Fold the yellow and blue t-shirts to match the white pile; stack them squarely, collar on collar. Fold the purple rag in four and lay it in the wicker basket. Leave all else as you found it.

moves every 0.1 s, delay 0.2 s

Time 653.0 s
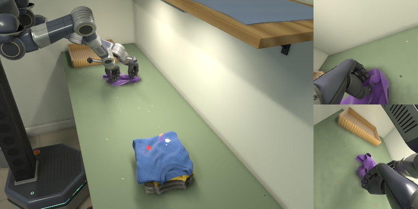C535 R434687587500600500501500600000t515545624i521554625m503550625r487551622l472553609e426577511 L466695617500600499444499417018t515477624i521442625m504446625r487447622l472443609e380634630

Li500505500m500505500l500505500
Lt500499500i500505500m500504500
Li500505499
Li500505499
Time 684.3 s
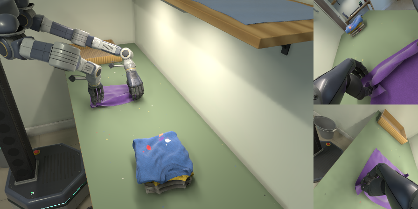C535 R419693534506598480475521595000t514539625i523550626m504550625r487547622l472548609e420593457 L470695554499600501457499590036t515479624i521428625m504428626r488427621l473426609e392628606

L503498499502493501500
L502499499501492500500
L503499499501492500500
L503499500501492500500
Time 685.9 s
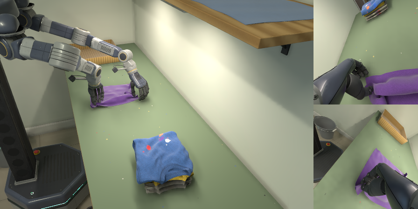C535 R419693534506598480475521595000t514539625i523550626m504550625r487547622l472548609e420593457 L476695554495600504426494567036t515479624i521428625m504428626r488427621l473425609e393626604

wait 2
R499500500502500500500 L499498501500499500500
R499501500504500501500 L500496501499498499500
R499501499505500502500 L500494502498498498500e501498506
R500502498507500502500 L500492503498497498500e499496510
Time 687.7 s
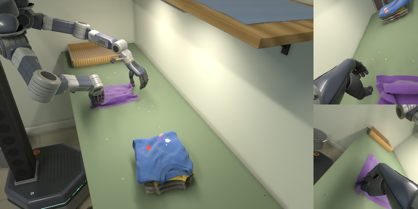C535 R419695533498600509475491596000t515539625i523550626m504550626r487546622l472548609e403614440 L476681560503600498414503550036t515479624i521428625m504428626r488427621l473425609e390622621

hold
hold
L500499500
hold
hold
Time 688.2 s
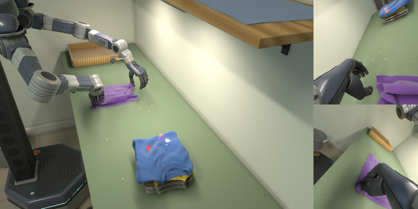C535 R419695533498600509475491596000t515539625i523550626m504550626r487546622l472548609e403614440 L477681560503600498413503550036t515479624i521428625m504428626r488427621l473425609e390622620

hold
R499502499t502517494i497492497m500497498r500503500l500503501 L497495506500497499500
R499501498500500500500t501503498i499504501m499507500r500508500l498511502 L495490513500494499500e497493514
R500501496t501488499i499516501m499519501r498524502l499522501 L493486521500491499500
R500501495501500500500t501482500i500521500m500515500r499526502l500523500 L491485527499489499500
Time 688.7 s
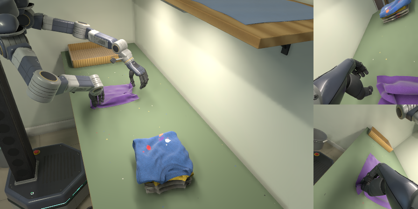C535 R419695533498600509475491596000t514539625i522551626m504551625r487548622l472550610e403614440 L476679561504600498412504547036t515479624i521428625m504428626r488427621l473425609e390620624

R500500496t501479500i499520499m500514500r501517500l502515499 L490487530499487499500
R500499496501500500500t501483499i500511498m500508499r502506498l502507499 L490490530500487499500
R500500495t501487499i500503499l501502499 L489493530500487499500e488496521
R500500495501500501500t500491500m500502500r500500499 L489495531500487499500
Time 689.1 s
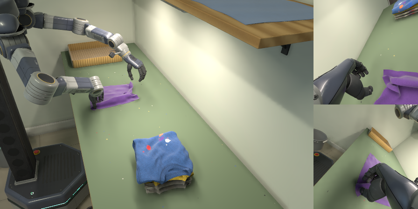C535 R420695531498599510475489596031t515524624i521572626m504569626r487573623l472574610e400615438 L473674573506600498405506531036t515479624i521428625m504428626r488427621l473425609e384619634

R500499496 L489497532500487500500
R500500496t500497501 L489499532500487500500
R500500496t500499501 L489499531500487500500e487501514
R500500495t500500501 L489500531500487500500e487501513
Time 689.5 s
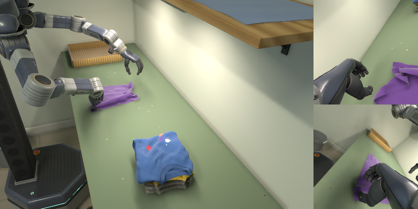C535 R420695529497599512475488596042t515515624i521573625m504572625r488573621l473575609e398616437 L469672587507600499401507511036t515479624i521428625m504428626r488427621l473425609e378619643

R500500494t500501501 L489501531500487500500e487502512
R500500494t500501500 L490502530500488501500e488503510
R500500495 L492502524500491501500e490502508
R500501496t500500501 L494502517500494500500e493501506
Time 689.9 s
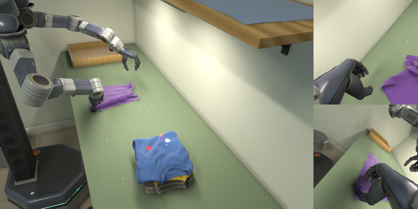C535 R421695527497599511475488596039t515519624i521573625m504572625r488573621l473575609e397615436 L464672601507600500401507491036t515479624i521428625m504428626r488427621l473425609e372620649

Rt500500501 L496501509
R499500499t500499500m500499500r500498500l500497500
Rt500505499i500497500m500497500r500493500l500493500
Rt500507498i500495499m500496499
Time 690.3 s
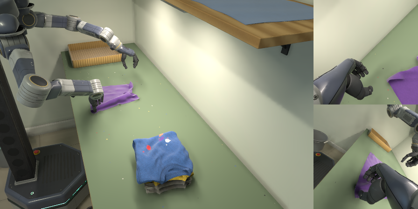C535 R421695525497599511475488596036t515521625i521573625m504572625r488573621l473575609e396615435 L463673608507600501402507483036t515479624i521428625m504428626r488427621l473425609e369620651

Rt500505499i500497499m500498499
Rt500502500i500499500m500499500r500498500l500498500
Rt500499501
Rt500498501i500501501r500499500
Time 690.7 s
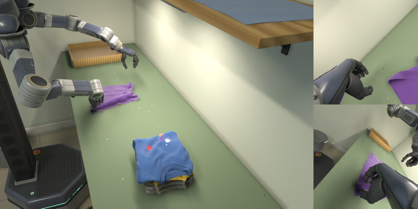C535 R421695525497599511475488596028t515526623i521569625m504569625r488566621l472568609e396616435 L463673608507600501402507483036t515479624i521428625m504428626r488427621l473425609e370620651

R499499499m500499500r500498500l500498500 L499500500
R500499498i500499500
R500500496m500499500r500498500l500498500
R500500495
R500500494m500499500
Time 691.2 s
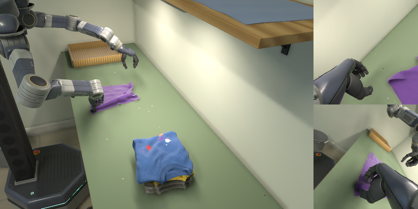C535 R421695524497599512475488596028t515525624i521569625m504568625r488564621l472566609e395616435 L463673608507600501402507483036t515479624i521428625m504428626r488427621l473425609e370620651

R501500493
R501500494
R500500495
R500500497
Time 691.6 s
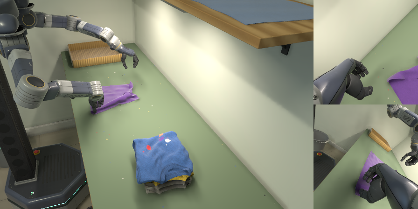C535 R422695522497599512475488596027t515526624i521569625m504567625r488563621l472565609e394615434 L463673608507600501402507483036t515479624i521428625m504428626r488427621l473425609e370620651

hold
Rl500499500
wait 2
Re494511500
Re486524500
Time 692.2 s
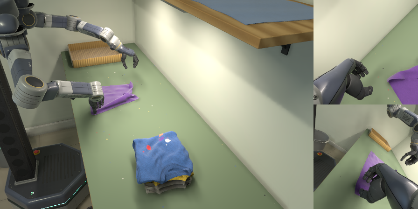C535 R422695521497599511475488596027t515526624i521569625m504567625r488563621l472564609e393615433 L463673608507600501402507483036t515479624i521428625m504428626r488427621l473425609e370620651

Re481532501
Re479535504
Re479536508
Re480535511
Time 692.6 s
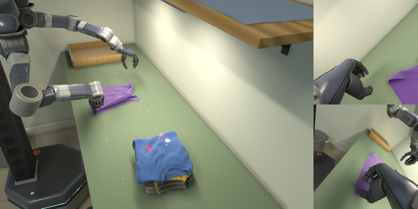C535 R422695521497599512475488596027t515526624i521569625m504567625r488563621l472564609e385628434 L463673608507600501402507483036t515479624i521428625m504428626r488427621l473425609e370620651

R499499500e481534514
Re481534518
Re482533521
Re484531524
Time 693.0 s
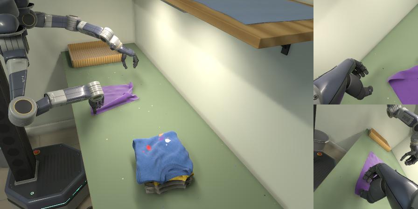C535 R422695521497599512475488596028t515525624i521569625m504567625r488563621l472564609e376644440 L463673608507600501402507483036t515479624i521428625m504428626r488427621l473425609e370620651

Re485530527
Re487528529
Re489524529
R500495499499500499500e495513519 L500500498
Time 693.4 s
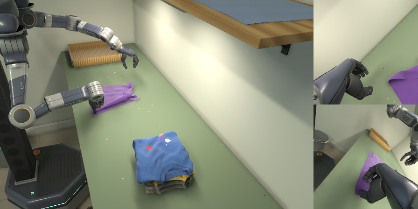C535 R422695521497599512475488596028t515525624i521569625m504567625r488563621l472564609e369657452 L463673608507600501402507483036t515479624i521428625m504428626r488427621l473425609e370620651

R500488497499501499500e501502504 L500501496
R501482496498502500500t500498500i500502500m500503500r500505500l500506500e506496495 L500503492500500501500
R502477496497503499500t500496500i500504500m500505500r500508500l501509500 L501505490
R506477499497507499500r500509500l500509500 L501505489500500502500
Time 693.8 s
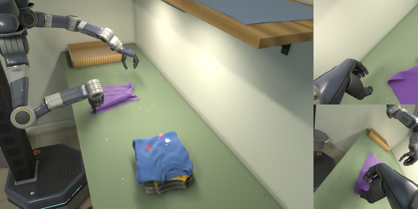C535 R422690520497599510476489597029t515525624i521569625m504568625r488564621l472565609e368660456 L463674606506600501402506483036t515479624i521428625m504428626r488427621l473425609e371620650

R510480503498513500500t500498500l500506500 L501505489
R517483507499515500500 L501505489499500501500
R525484509499516500500l500501500 L501505490499499501500
R531486510498516500500 L502505490500500502500
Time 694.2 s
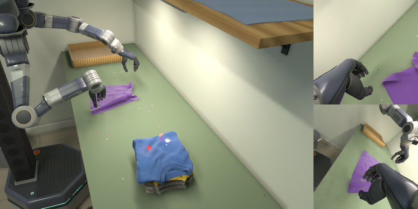C535 R427681521499600507493493599036t515521624i521572625m504572625r488573621l472575609e372658454 L464677601504600500401504483036t515479624i521428625m504428626r488427621l473425609e374621646

R535487512499516500500 L501505490
R536489512499516499500e526495509 L501505491500500501500
R534492512499516499500 L500505493
R531496512499517500500 L500505494499500501500
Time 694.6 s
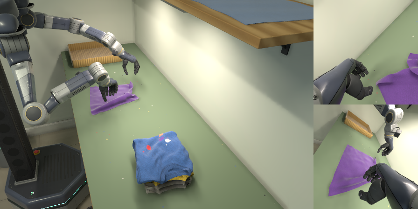C535 R443676525500600504518496598036t515521624i521572625m504572625r488573621l472575609e384654456 L465679597501600500401501483036t515479624i521428625m504428626r488427621l473425609e377622643

R529498511499517500500 L500506496499500502500
R527500513499516499500 L500506497
R526500514499516499500 L499505497500500501500
R525501516499516500500 L499505498
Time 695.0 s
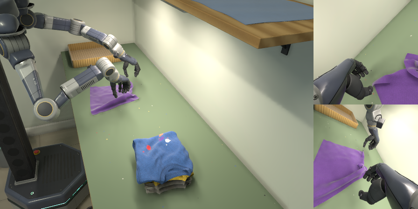C535 R457675531500600502542498591036t515521624i521572625m504572625r488573621l472575609e392652459 L465682594499600499401499483036t515479624i521428625m504428626r488427621l473425609e378623641

R525502517499516500500 L499505498500500501500
R523503518499516500500 L500506499
R522502519499515499500e512503526 L500506499e503499497
R519502517500513499500e503515539 L499505499500500501500
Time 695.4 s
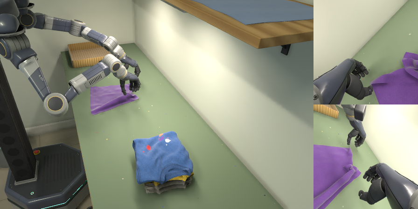C535 R468676538500600501563500578036t515521624i521572625m504572625r488573621l472575609e401649465 L465685594497600500401497483036t515479624i521428625m504428626r488427621l473425609e379624639

R513504512499510500500e497519542 L498503500
R507505507499506500500e496513529
Re498505512 L499500500
hold
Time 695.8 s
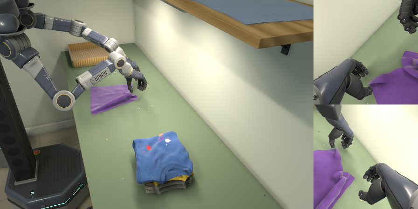C535 R475677544500600500574500567036t515521624i521572625m504572625r488573621l472575609e401655481 L465687593496600499402496483036t515479624i521428625m504428626r488427621l473425609e379624639

hold
R498500500
R497505501499500501500 L499501500
R496511503498500502500 L499503500
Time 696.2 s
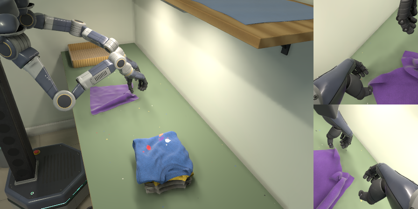C535 R475677544500600500574500567036t515521624i521572625m504572625r488573621l472575609e400656481 L465687593496600500402496483036t515479624i521428625m504428626r488427621l473425609e379624638

R494517505497500503500 L499506500500500499500
R493521506497499503500 L499507499
R494520506497499503500 L498507499
R495518505497499503500e500502509 L498507499500500499500
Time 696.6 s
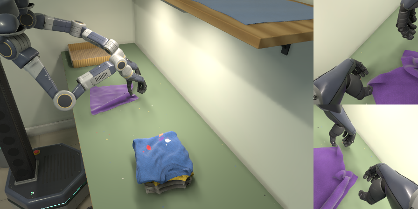C535 R473685546496600496574506567036t515521624i521572625m504572625r488573621l472575609e400656483 L465690593497600499401497483036t515479624i521428625m504428626r488427621l473425609e379626638

R496515504497500503500e501501510 L499507499
R496512504497500503500 L499507499500500499500
R497509503 L498506499
R498508503 L498505499500500499500
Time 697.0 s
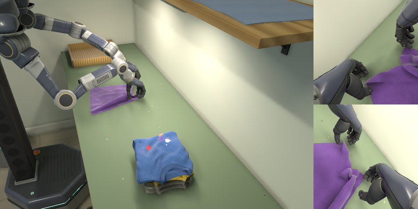C535 R471692547491599491573513567036t515521624i521572625m504572625r488573621l472575609e400657486 L465693593498600499401498483036t515479624i521428625m504428626r488427621l473425609e379627637

R498505502500500500500 L498504500
R498502501 L499503500500500499500
R499501500 L499501500
hold
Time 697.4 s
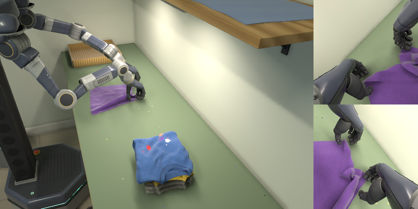C535 R471694548490599491573513567036t515521624i521572625m504572625r488573621l472575609e399657486 L465695593500600499401499483036t515479624i521428625m504428626r488427621l473425609e378629637

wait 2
Lt500494500i500504501m500506500r500504500l500505500
hold
Li500504500m500506499r500504500l500505500
Lt500495500i500507500m500506500r500504500l500505500
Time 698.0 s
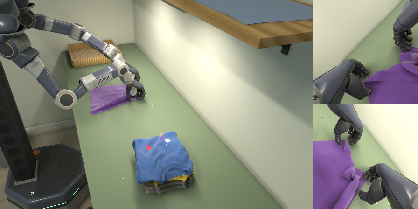C535 R471695548490599491573513567036t515521624i521572625m504572625r488573621l472575609e399657486 L465695593500600499401500483031t515476624i521430626m504431626r488429621l472428609e378629637

Lt500496500m500506500r500504500l500505500
Lt500496500i500506500m500505500r500504500l500505500
Lt500496500i500507500m500506500r500504500l500505500
Lt500496500i500507500m500506500r500504500l500505500
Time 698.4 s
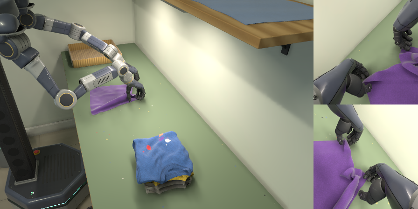C535 R471695548490599491573513567036t515521624i521572625m504572625r488573621l472575609e399657486 L465695592500600499401500483018t515471624i521437626m504438626r488434621l472434609e378629637

Lt500496500i500507500m500506500r500504500l500505500
Lt500495500i500507500m500506500r500504500l500505500
Lt500495500i500507499m500506500r500504500l500505500
Lt500495500i500508498m500506500r500504500l500505500
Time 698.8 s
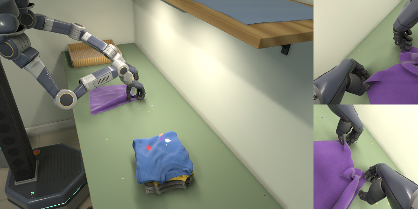C535 R471695548490599491573513567036t515521624i521572625m504572625r488573621l472575609e399657486 L465695593500600499401500483006t515466624i521445626m504445626r488439621l472440609e378629637

Lt500495500m500506499r500504500l500505500
Lt500494499r500504500l500505500
Lt500492499r500504500l501505500
Lt500493498r500508500
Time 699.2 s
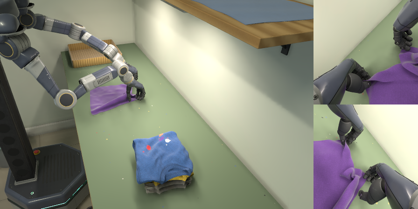C535 R471695548490599491573513567036t515521624i521572625m504572625r488573621l472575609e399657486 L465695592500600499401500483000t515463625i522449626m503452626r488444621l472447609e378629637

Lt501489496i498507497m501503498
Lt501485495i498509497m501504498l500501500
hold
hold
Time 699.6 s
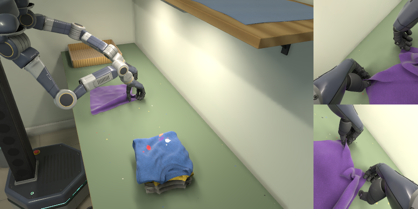C535 R471695548490599491573513567036t515521624i521572625m504572625r488573621l472575609e399657486 L465695592500600499401500483000t515462625i521449626m504452626r488452622l473451609e378629637

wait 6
R500499498
R501499496
R502499493
R503500492
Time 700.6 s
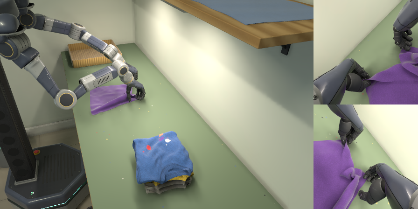C535 R471695548490599491573513567036t515521624i521572625m504572625r488573621l472575609e399657486 L465695593500600499401500483000t515462625i521449626m504452626r488453621l472451609e378629637

R504500492499501500500
R504499491
R504499491
R503499491
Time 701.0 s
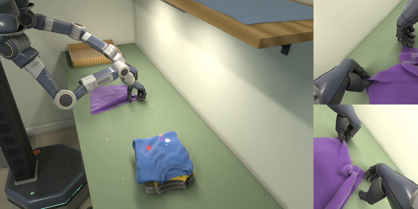C535 R473695544490599490573514567036t515521624i521572625m504572625r488573621l472575609e400657485 L465695592500600499401500483000t515462625i521449626m504452626r488453621l472451609e378629637

R503499491
R503499492500501500500
R503499494
R502500495
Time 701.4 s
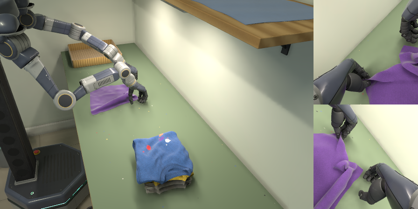C535 R475695540490599490574514566036t515521624i521572625m504572625r488573621l472575609e400657484 L465695592500600499401500483000t515462625i521449626m504452626r488453621l472451609e378629637

hold
hold
hold
hold
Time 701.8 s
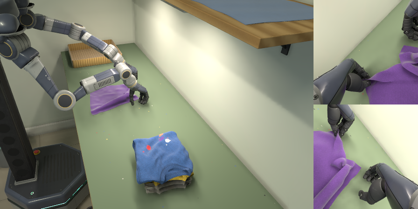C535 R476695539490599490574514566036t515521624i521572625m504572625r488573621l472575609e400657484 L465695592500600499401500483000t515462625i521449626m504452626r488453621l472451609e378629637

R499499500
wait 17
R497495502
R495491505
R492491510499499499500
R490494514498499498500
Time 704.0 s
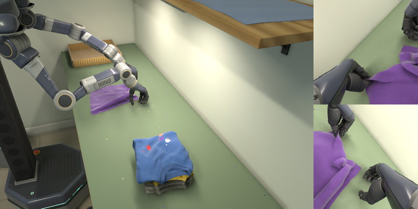C535 R475694539490599490574514566036t515521624i521572625m504572625r488573621l472575609e400657484 L465695592500600499401500483000t515462625i521449626m504452626r488453621l472451609e378629637

R488497517497499498500
R488498519497498498500e496505515
R491500513498499498500e495506514
R495502507499499499500e497503507
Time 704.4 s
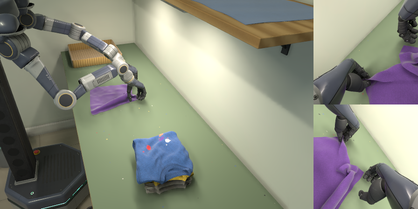C535 R471691546493599487573514566036t515521624i521572625m504572625r488573621l472575609e399658488 L465695592500600499401500483000t515462625i521449626m504452626r488453621l472451609e378629637

R498504502
R498507501
R499508500
R499506500
